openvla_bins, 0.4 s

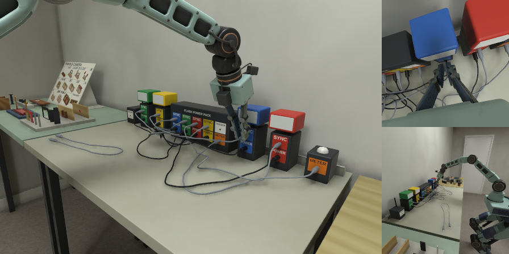R 150 17 742, 28 79 55, 74 19 -64, 11. Base. Camera 312, 2 -96 -27

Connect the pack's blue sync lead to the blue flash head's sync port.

135 125 136 128 128 128 0 128 128 128
